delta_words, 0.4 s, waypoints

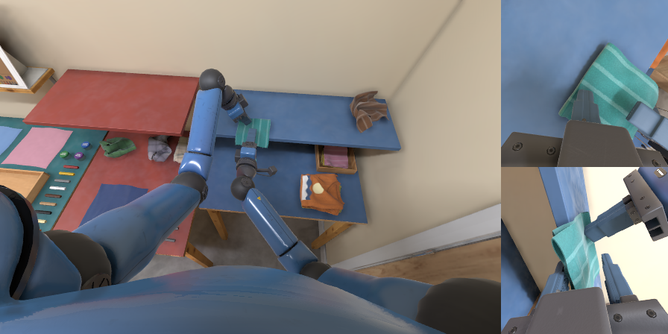R 7 618 500, 13 13 98, 2 -99 12, 49. L -14 604 571, 45 88 16, 33 0 -95, 0. Base. Camera 1755, 0 86 52, 100 0 0

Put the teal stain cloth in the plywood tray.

R left 2 up 5 near 14 tipaway 0 close 10 L down 1 B500500500
